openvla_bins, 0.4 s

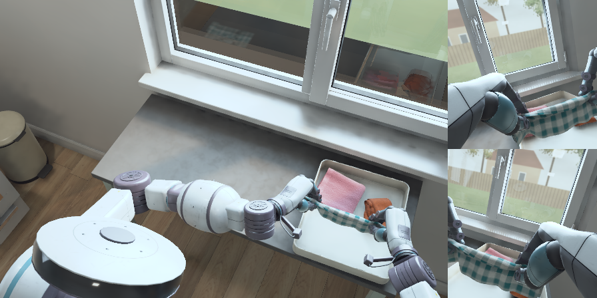R 442 212 1281, -13 8 99, 36 -92 13, 1, tips 22 40 154, 30 62 155, 6 60 154. L 273 156 1331, 55 33 77, -36 92 -14, 0, tips 22 -45 155, 30 -65 155, 6 -62 156. Base. Camera 1315, -4 -60 -80

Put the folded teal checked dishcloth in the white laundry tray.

149 142 134 128 128 128 0 128 126 129 128 128 128 128 128 128 149 142 135 127 128 128 0 128 128 128 128 128 128 128 128 128 128 128 128
